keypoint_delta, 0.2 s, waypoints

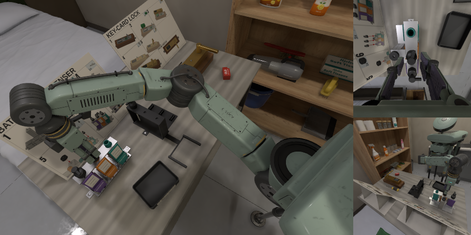R -330 537 241, 0 100 0, 82 0 -58, 40. Base. Camera 1509, -7 83 55, 100 9 0

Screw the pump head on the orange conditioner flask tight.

R499527501499500497502500501 B500500500
